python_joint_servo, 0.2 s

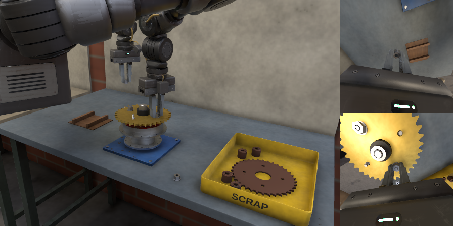R joints 105 10 -113 117 -65 4 107, 428 -87 140, 0 0 -100, 100 -6 0, 16. L joints 110 29 -114 116 -70 10 79, 473 205 183, 0 0 -100, -99 11 0, 16. Torso joints 751. Base. Camera -54 -786 471, 57 74 -36, 80 -60 3
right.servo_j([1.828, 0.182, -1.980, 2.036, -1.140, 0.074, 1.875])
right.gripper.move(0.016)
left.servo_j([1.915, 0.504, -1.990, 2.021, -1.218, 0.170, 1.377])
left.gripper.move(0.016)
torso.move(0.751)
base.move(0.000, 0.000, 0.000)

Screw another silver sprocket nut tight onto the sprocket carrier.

right.servo_j([1.828, 0.180, -1.979, 2.032, -1.140, 0.075, 1.883])
right.gripper.move(0.028)
left.servo_j([1.915, 0.505, -1.990, 2.020, -1.218, 0.170, 1.375])
left.gripper.move(0.000)
